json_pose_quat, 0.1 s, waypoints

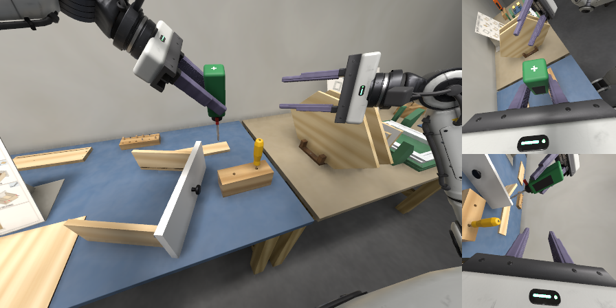R 497 -288 335, 76 61 -20, 33 -10 94, 52. L 502 -109 332, 5 -72 -69, -94 21 -28, 42. Base. Camera 151 -27 468, 73 -23 -64, -30 -95 0
{"right": {"position": [0.497, -0.288, 0.335], "rotation": [0.188, 0.434, 0.643, 0.603], "gripper": 0.052}, "left": {"position": [0.502, -0.109, 0.332], "rotation": [0.206, 0.534, -0.749, 0.334], "gripper": 0.042}, "base": [0.000, 0.000, 0.000]}

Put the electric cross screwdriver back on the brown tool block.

{"right": {"position": [0.496, -0.287, 0.336], "rotation": [0.185, 0.432, 0.642, 0.606]}, "left": {"position": [0.499, -0.150, 0.272], "rotation": [0.242, 0.644, -0.664, 0.294], "gripper": 0.032}}
